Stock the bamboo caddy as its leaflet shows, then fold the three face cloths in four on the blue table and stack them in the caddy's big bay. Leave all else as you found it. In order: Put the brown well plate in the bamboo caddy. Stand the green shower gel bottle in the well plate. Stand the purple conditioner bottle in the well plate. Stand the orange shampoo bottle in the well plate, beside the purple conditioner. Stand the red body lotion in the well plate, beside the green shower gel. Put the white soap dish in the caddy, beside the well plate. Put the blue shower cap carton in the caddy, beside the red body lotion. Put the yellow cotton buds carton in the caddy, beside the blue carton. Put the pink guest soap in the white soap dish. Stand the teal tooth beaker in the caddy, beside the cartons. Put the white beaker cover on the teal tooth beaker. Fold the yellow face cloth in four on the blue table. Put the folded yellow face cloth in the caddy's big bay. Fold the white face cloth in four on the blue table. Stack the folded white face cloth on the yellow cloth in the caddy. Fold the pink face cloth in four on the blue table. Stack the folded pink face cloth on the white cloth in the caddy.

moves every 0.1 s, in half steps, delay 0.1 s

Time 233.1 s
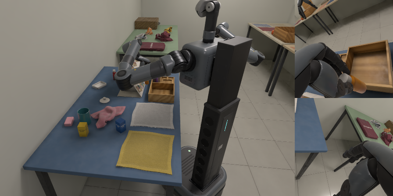C531 R627631667500600501437500578096t517487622i529606623m506607625r482607621e691623584 L499646581505600496410503457014t517471623i525440624m506441624r486458556e467617490

L550504574505502504500
L548504577505498504500
L545506577503496502500t500483495i500507498m500510495
L541512577504496505500
L535520570
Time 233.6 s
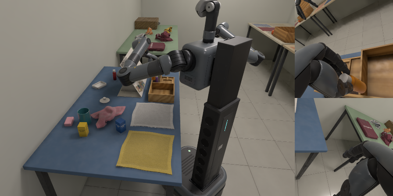C531 R627631667500600501437500578096t517487622i529606623m506607625r482607621e691623584 L511648602501600498409500458014t517471623i525440624m506441624r486458556e469621512

L523534549503498502500e513508539
L510546527
L502544511503498500500
L499534504
L499518502
